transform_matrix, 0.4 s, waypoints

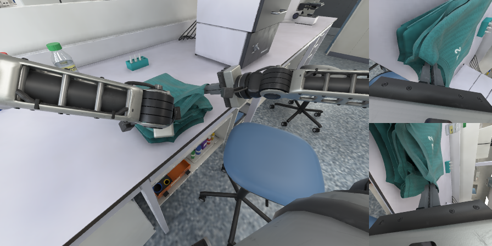R 481 -281 121, 82 35 -45, 40 20 89, 2. L 452 -121 75, 64 -26 -73, 70 -21 69, 5. Base. Head -24 45. Camera 115 -33 390, 65 -29 -70, -41 -91 0
right matrix: -0.406 0.404 0.820 0.481 0.914 0.204 0.352 -0.281 -0.025 0.892 -0.451 0.121; gripper: 0.002
left matrix: 0.328 0.696 0.638 0.452 0.944 -0.209 -0.256 -0.121 -0.045 0.686 -0.726 0.075; gripper: 0.005
base: 0.000 0.000 0.000
head: -0.419 0.780

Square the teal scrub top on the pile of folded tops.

right matrix: -0.405 0.403 0.820 0.475 0.914 0.203 0.352 -0.288 -0.025 0.892 -0.451 0.115; gripper: 0.000
left matrix: 0.300 0.672 0.678 0.449 0.953 -0.187 -0.237 -0.119 -0.032 0.717 -0.696 0.079; gripper: 0.000
